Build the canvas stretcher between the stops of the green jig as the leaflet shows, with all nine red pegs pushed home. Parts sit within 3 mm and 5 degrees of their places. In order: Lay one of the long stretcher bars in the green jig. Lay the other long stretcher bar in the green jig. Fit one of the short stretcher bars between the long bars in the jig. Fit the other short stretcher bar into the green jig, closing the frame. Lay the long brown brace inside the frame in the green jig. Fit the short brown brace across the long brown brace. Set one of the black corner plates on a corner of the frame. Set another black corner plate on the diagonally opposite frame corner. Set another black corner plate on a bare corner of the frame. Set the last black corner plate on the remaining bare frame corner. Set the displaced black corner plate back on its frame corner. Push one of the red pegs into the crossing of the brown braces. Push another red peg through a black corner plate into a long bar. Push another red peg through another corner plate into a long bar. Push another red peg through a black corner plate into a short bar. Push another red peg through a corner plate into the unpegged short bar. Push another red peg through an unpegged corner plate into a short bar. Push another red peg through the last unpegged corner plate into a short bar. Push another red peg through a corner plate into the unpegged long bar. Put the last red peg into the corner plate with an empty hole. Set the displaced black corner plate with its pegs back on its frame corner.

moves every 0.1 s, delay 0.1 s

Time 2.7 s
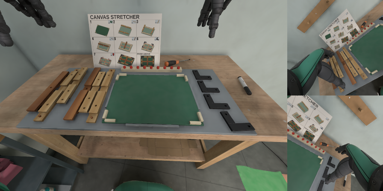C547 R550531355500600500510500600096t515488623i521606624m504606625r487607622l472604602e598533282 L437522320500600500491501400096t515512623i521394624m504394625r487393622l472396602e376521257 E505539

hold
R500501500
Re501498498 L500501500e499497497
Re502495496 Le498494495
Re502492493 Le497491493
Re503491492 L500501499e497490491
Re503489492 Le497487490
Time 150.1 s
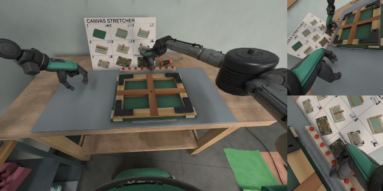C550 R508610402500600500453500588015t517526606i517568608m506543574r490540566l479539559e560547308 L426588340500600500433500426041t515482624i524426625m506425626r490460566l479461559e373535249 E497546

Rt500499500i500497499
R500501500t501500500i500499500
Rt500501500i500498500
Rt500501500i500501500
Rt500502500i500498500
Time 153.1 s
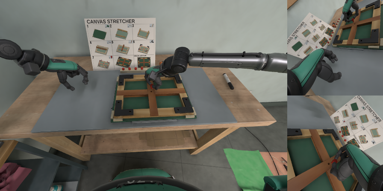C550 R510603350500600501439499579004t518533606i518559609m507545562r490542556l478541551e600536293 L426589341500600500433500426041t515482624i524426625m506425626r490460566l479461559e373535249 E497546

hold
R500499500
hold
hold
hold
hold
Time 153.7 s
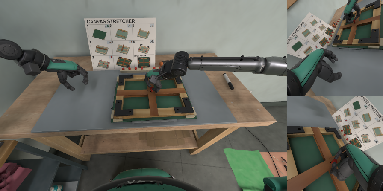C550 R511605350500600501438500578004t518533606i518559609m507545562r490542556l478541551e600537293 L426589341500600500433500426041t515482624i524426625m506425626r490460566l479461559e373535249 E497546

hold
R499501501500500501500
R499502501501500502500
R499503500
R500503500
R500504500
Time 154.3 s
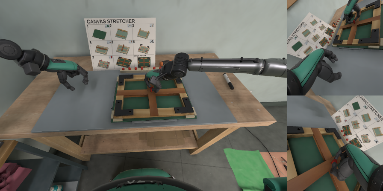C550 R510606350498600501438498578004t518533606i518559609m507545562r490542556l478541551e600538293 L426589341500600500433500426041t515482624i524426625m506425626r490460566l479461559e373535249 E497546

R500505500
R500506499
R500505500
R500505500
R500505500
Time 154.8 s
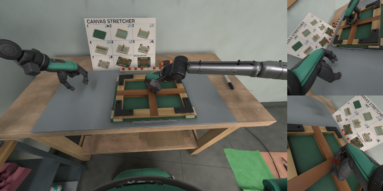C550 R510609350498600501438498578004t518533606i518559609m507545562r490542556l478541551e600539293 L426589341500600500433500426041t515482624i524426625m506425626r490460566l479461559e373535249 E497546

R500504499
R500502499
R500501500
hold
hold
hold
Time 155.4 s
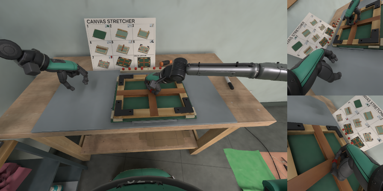C550 R510610350498600501438498578004t518533606i518559609m507545562r490542556l478541551e600540293 L426589341500600500433500426041t515482624i524426625m506425626r490460566l479461559e373535249 E497546

Lt500503501i499495502m500504498
Lt500512501i497485502m499518487
Lt500523500i495476500m499530467
Lt500526498i494476497m500525458
Rt500510495i503488492 Lt500519497i494484496m501512465
Lm501502485
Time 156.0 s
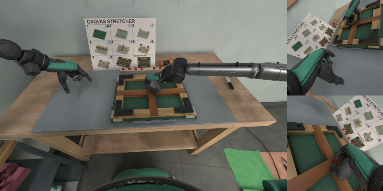C550 R510610350498600501438498578004t518533606i518559609m507545562r490542556l478541551e600540293 L426589341500600500433500426064t515506624i518399625m505456587r490460566l479461559e373535249 E497546

Li498497499m500501494
Lm500500496
hold
hold
hold
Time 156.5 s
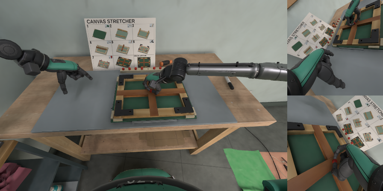C550 R510610350498600501438498578003t516534606i523558608m507545562r490542556l478541551e600540293 L426589341500600500433500426072t515512623i515394623m506456574r490460566l479461559e373535249 E497546

Rt502506497i498492495 L504500506500499500500t500489502i500511502
Rt500501499i499499499 L509501513500497500500t500485501i500516501
R500500500t500499500i500501500 L514502520500496500500t500484497i500517496
Rt500498500i501501500 L516502525500496500500t500487491i500513490
Rt500497501i501502500 L519502529500496501500t501487484i501512484
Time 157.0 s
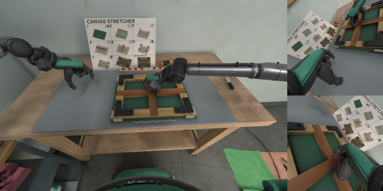C550 R510610350498600501438498578004t516533606i523560609m507545562r490542556l478541551e600540293 L431589347500600500436500423046t515495622i515413622m506456574r490460566l479461559e375535255 E497546

Rt500496501i501502500 L521503531501495501500t501491486i501510487
Rt501493501i499507500m500499505r500498503l501498502 L522503532501494500500t501489491i501510493
Rt501496500i497506500m500499506r500498506l501498505 L521503532501494500500t501489496i501510498e519497531
Rt501499499i495504499m500500507r500498506l501498505 L521502532501494500500t501490499i501505500e521495530
R500499500t501501499i497501499m500500506r500500503 L522502532501494500500t500498500i501505500
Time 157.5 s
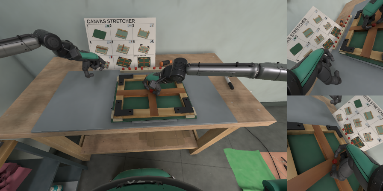C550 R510610350498600501438498578014t516526607i520567608m507544568r490540561l479539555e600540293 L443591365500600500445500417018t517476606i517431608m506456574r490460566l479461559e386533275 E497546

R500494500i497500499m500500505r500500502l500500502 L522502532501495500500t500501500
R500489501m500499504r500500502l500500502 L521503532501495500500
R502482511500501500500 L521502532501494500500t501497500
R504478523500503500500r500500502l500500502 L521502532501494500500t500499500i500502500
R506484539499504499500r500500502e488491509 L522503533501494500500t500494498i501506497m500500498r500500499l500500499
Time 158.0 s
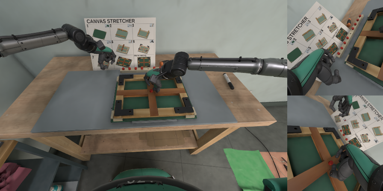C550 R511604354498600502439498579013t517527606i518566607m507543574r490540564l479539558e600538293 L453592381500600500453500412016t517475607i518433608m506456574r490460566l479461559e397533287 E497546

R507494551499505499500r500500502e480496514 L521504533501495500500t500499499i500501499m500500501r500500501l500501500
R507499558500505500500e474501517 L520506531501495500500t500499500i499498500m500500501
R508501558500506500500e471505517 L518510529501495500500r500500501
R508500557501506499500e468506516 L514515522501496500500
R508500555501505499500 L509521513501497500500
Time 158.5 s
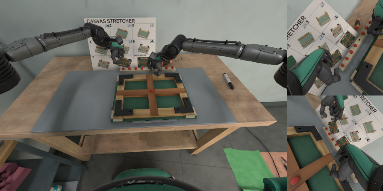C550 R515602384499600500447500585013t517527606i517566607m507543574r490540566l478539559e585538302 L464597398500600500461500408013t517473606i517433607m506456574r490460566l478461559e420538299 E497546

R506503549501505500500 L504522507
R505507541501504500500 L501521503
R504512527501503499500 L500517500
R503516513 L500513499
R501511504501501500500 L500507499
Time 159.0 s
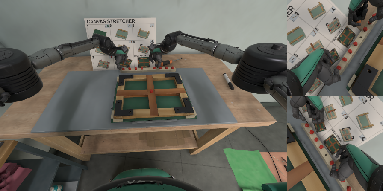C550 R518606402500600500452500588013t517527606i517566607m507543574r490540566l478539559e569545307 L466607400500600501463501407013t517473606i517433607m506456574r490460566l478461559e425544300 E497546

R501504501
hold
hold
hold
hold
hold
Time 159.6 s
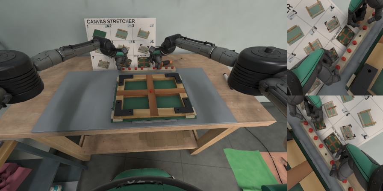C550 R518607402500600500453500588013t517527606i517566607m507543574r490540566l478539559e568545307 L466608400500600501463501407013t517473606i517433607m506456574r490460566l478461559e425544300 E497546

R500503500 L499502499
R500506500 L499506499499500501500
R499508500 L499508499
R500507500 L500508500
R501507500 L500507500
R501506499 L500506499
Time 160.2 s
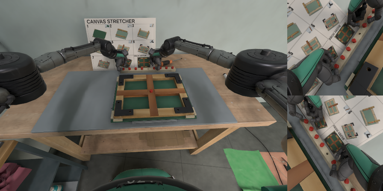C550 R518611402500600500453500588013t517527606i517566607m507543574r490540566l478539559e567547307 L465611400499600500463500407013t517473606i517433607m506456574r490460566l478461559e426546301 E497546

R500503499
L500501500
hold
R500500500
Rt500503500i500498500 Lt500497500i500502500
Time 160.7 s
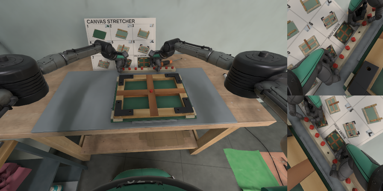C550 R518612402500600500453500588013t517527606i517566607m507543574r490540566l478539559e567548307 L465613400499600500463500407013t517473606i517433607m506456574r490460566l478461559e426547301 E497546

Rt500505500i500495500 Lt500495500i500504500
Li500504500
Ri500495500 Li500505500
Rt500502500i500495500 Lt500498500i500505500
hold
Rt500499499i500499499 Lt500498500i500505500
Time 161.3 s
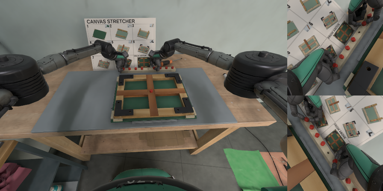C550 R518612402500600500453500588005t517532606i518561608m507543574r490540566l478539559e567548307 L465613400499600500463500407006t517468606i518439608m506456574r490460566l478461559e426547301 E497546

Rt501503497i501496497m500500498r500500498l501500499 Lt501499498i501503498m500500499r500500499l501499500
Rt502508496i502492496m500500497r500500497l501500497 Lt501495496i501506496m500500497r500500497l501499498
Rt502510496i502491496m500500497 Lt501491495i502509494
R500498500t501510496i502489495m500500497r500500497 L500498499m500500497r500500497l501500497
R500490500m500500497r500500497l501501498 L500490499t501490496i502511495m500500497r500500497e497491501
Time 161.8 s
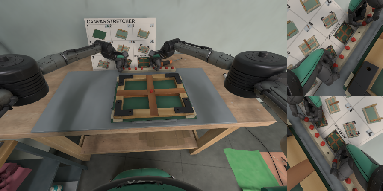C550 R518612402500600500453500588003t518533606i519559608m507543571r490540563l479539556e567548307 L465613400499600500463500407004t518467605i518441607m506456572r490460564l479460557e426547300 E497546

R500480498m500500497l501501498 L500480499m500500497r500500497l500500498
R502470491500497500500m500500497r500500497l500501498e518481498 L501470492500502500500m500500497r500500497l500500498
R504466481500494500500 L503465482500506500500m500500497r500500497l500500498
R510475464500488500500i501489494m500500497r500501497l500500498 L508474464500512500500
R514488447500482500500 L512488447499517500500m500500497r500499497l500499498
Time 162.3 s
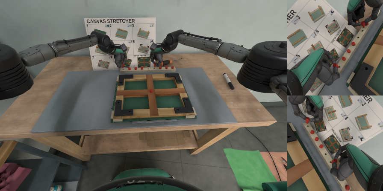C550 R519600397500600501447499585003t518533606i519559608m507543567r490540559l479540554e580540304 L466600394499600501457500410003t518467606i518441608m506456567r491460560l479461554e415538297 E497546

R516497438499479500500m500501497r500501498l500501498e556496473 L514496439499520499500e459492478
R516499437499479500500e549498470 L515498437499522499500e464494478
R516499437499479500500e543500468 L514500437499522500500m500499498r499499499l500499499e469497479
R516500437499478500500m500501499r499501499l500501499e539502467 L514500437499521500500e474500480
R516500438498478500500e534502466 L514500437499521500500e477501481
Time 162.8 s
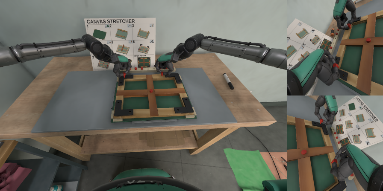C550 R527598365501600502420499560004t518533606i518559608m507544563r490541557l478541552e605539288 L474598363499600501428500431004t518467606i518441608m506456564r490459557l479459552e397535286 E497546

R516500438498479500500e530502465 L514501437499522500500r500499499l500499499e480502483
R515499438499479500500r500501499e527501464 L514500438499522499500e483501484
R515501439499479500500e524502464 L514501439498521500500
R514501445498481500500e519502467 L513501445498519500500
R512504453498484500500e514499473 L511504454499516500500
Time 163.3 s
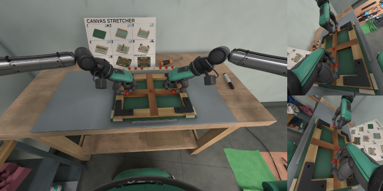C550 R535598333501600502404500527004t518533606i518559608m507545563r490542556l478542551e619540269 L481598330499600501407500463004t518467606i518441608m506455563r490458556l478458551e389535278 E497546

R508510468499488500500e509502481 L507509468499511499500
R505514481499493500500e504504490 L504514481499507499500
R502510492 L502510492
R500504498499499500500
hold
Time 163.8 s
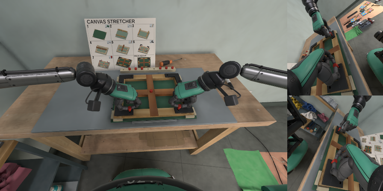C550 R538603321500600501401500512004t518533606i518559608m507545563r490543556l478542551e622540264 L484603318500600501403500477004t518467606i518441608m506455563r490458556l478458551e387537277 E497546

hold
hold
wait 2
R500501500500500501500 L500501501
R501502500 L500502502500500499500
R501503500500500501500 L500503501501500499500
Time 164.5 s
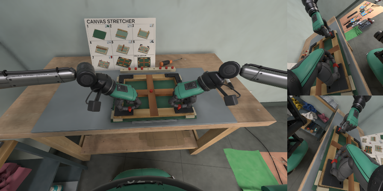C550 R538603321500600500401500512004t518533606i518559608m507545563r490543556l478542551e622541264 L484603318500600500403500477004t518467606i518441608m506455563r490458556l478458551e388537277 E497546

R500503500 L500503500
R500504500 L500504500
R500504500t500510495i503488493r500501500 L499505500
R500505500 L499505500
R500505500 L500505500
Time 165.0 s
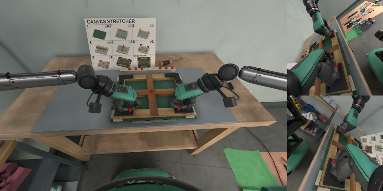C550 R538605321499600500401499512004t518533606i520559608m507545563r490543556l478542551e622541264 L484606319501600501403501477004t518467606i518441608m506455563r490458556l478458551e387539277 E497546

R500506500 L500505500
R500505500 L500505499
R500500500 L500499500
R500499499
hold
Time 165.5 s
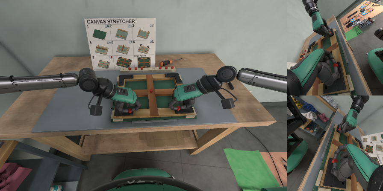C550 R538606321499600500401499512003t516534606i522559608m507545563r490543556l478542551e622542264 L484607319501600501403501477004t518467606i518441608m506455563r490458556l478458551e388539277 E497546

Rt503509496
L500500499
R500500500
Rt504510495
R500499500
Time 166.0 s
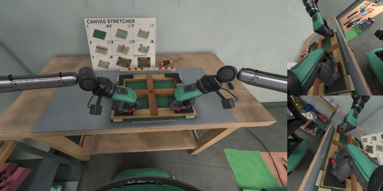C550 R538606321499600500401499512004t516533606i522559608m507545563r490543556l478542551e622541264 L484607319501600501403501477004t518467606i518441608m506455563r490458556l478458551e387539277 E497546

Lt500491496i503511493r500499500
R499498500
R498499501
R498500502
hold
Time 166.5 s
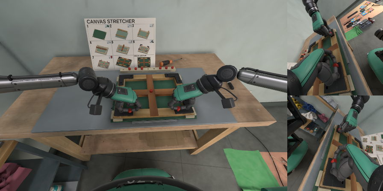C550 R538606321499600500401499512004t518533606i522559608m507545563r490543556l478542551e622541264 L484607319501600501403501477003t517467606i522441608m506455563r490457556l478458551e387539277 E497546

hold
hold
hold
R500501500
R500503500
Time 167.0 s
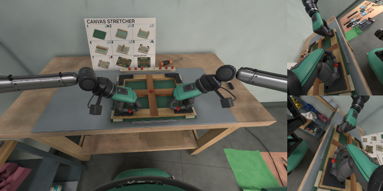C550 R538606321499600500401499512004t518533606i522559608m507545563r490543556l478542551e621542265 L484607319501600501403501477003t516467606i522441608m506455563r490457556l478458551e387539277 E497546

R500503499t503510495i498488492 Lt503491496i499511493
R500503498
hold
R500500500i502490494
R501500500
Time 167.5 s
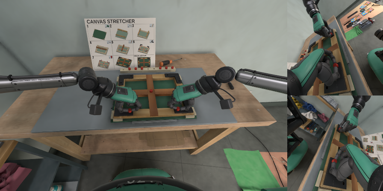C550 R538607321499600500401499512004t520533607i518558608m507545563r490543556l478542551e621542265 L484607319501600501403501477004t518467606i521441608m506455563r490457556l478458551e387539277 E497546

R500501501
R499502501
R499502500
R499502499
R500502499
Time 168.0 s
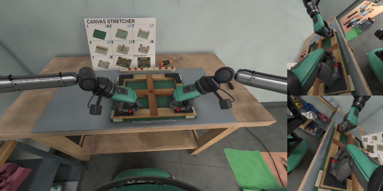C550 R538608322499600500401499512004t521533606i518559608m507545563r490543556l478542551e621542265 L484607319501600501403501477004t518467606i521441608m506455563r490457556l478458551e387539277 E497546

hold
hold
Rt499510496i502489494
hold
hold
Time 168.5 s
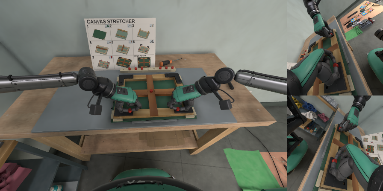C550 R538608321499600500401499512004t520533606i518559608m507545563r490543556l478542551e621542265 L484607319501600501403501477004t518467606i521441608m506455563r490457556l478458551e387539277 E497546

L500501500
L500503500
L500505499500500499500
L500505499
L500503500t503490495
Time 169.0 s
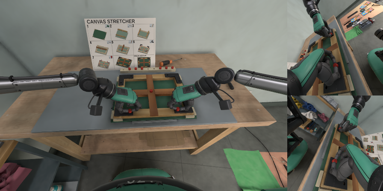C550 R538608321499600500401499512004t520533607i518558608m507545563r490543556l478542551e621542265 L484608318502600501403502477004t518467606i521441608m506455563r490457556l478458551e387540277 E497546

hold
hold
hold
Rt500505498i501494497 Lt501495498i500506497
Rt499500500i500499500 Lt499500500i500501500
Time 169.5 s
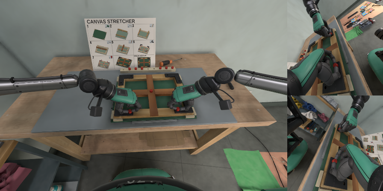C550 R538608321499600500401499512004t520533607i518558608m507545563r490543556l478542551e621542265 L484609319502600501403502477004t519467606i521441608m506455563r490457556l478458551e387540277 E497546

Rt500499500i500501500 Lt500501500i500499500
Rt500498500i500502500 Lt500502500i500498500
Rt500497500i500502500 Lt500503501i500498500
Rt500497501i499503500 Lt500504501i500497500
Rt499494501i499506500m500499504r500498504l500499503 Lt499505501i499494500m500501504r500501502l501502502
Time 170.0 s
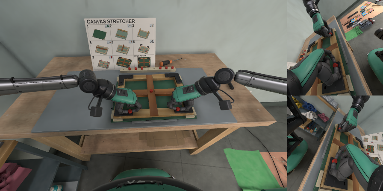C550 R538609321499600500401499512008t520530607i518561608m507545563r490543556l478542551e621542265 L484609318502600501403502477008t519470607i520439608m506455563r490457556l478458551e387540277 E497546

Rt498497500m500498507r500499503 Lt499503500i498495500m500502507r500502506l500501503
Rt498499499m500499508r500498507l501498506 Lt499501499m500502507r500501505l501502506
Rm500500506r500500504l500499503 L500500500i498499500m500500506r500501503l500501504
R500497500m500500505r500500504l500500503 L500497500m500499504r500500502
R500492500r500500502l500500502 L500492500m500499503r500500502l500500502
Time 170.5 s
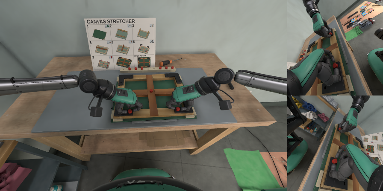C550 R538609321499600500401499512014t518527607i517566608m507544571r490541562l478540556e621542265 L484609319502600501403502477013t518473606i518433608m506457571r490459561l479460556e387540277 E497546

R499486507500502500500r500500502 L499486507500498500500r500500502
R497481519500506500500 L498481520500493500500m500500501r500500502
R495484535500512500500r500499501l501500501 L496484536499488500500m500500501r500500502l500500501
R494492551500517500500r500499501 L495492551499483500500l500500501e511494513
R493498559500520500500 L494499559499480501500e517495518
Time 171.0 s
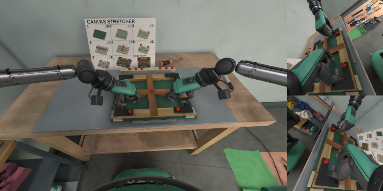C550 R537602329499600500402499521013t517527607i517567608m507543574r490541565l478540558e620541269 L483602327502600501405502468013t518473606i518433608m506457574r490459564l478460558e388538279 E497546

R492500561500521500500r500500501l500499501 L494500561500480501500r500501501e519497519
R492500561501521500500r500500501e476498533 L494500561501479501500l501501501e522498519
R492500560501520499500e473498532 L494500561501479500500e524499520
R492499561501521499500e470498532 L494500561501479500500e529500521
R493501561501521500500e466500531 L493501561500479501500e531502521
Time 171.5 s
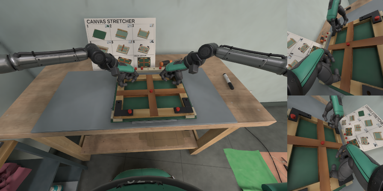C550 R533601361499600500416499555013t517527607i517567608m507543574r490540566l479539560e608541286 L480601358501600500423501436013t518473606i518433608m506457574r490460566l479461560e399536288 E497546

R493500561501521500500e463499530 L493500561500479501500e536503521
R493500560501521499500e457500529 L494501561501480501500e541504521
R493502556501519499500e455502526 L495503556501481501500e546507519
R493505549502516499500e454504521 L495506549501483501500e546510515
R495510536502512499500 L496511536501488501500
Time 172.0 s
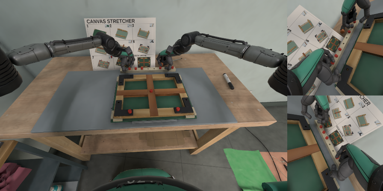C550 R529602395499600499444500583013t517527607i517567608m507543574r490540566l479539560e581542304 L476602392500600499454499411013t518473606i518433608m506457574r490460566l479461560e425540301 E497546

R498516520501508500500 L498516520502493500500
R500515509501504500500 L499515508
R500508503 L500508502501499501500
hold
hold
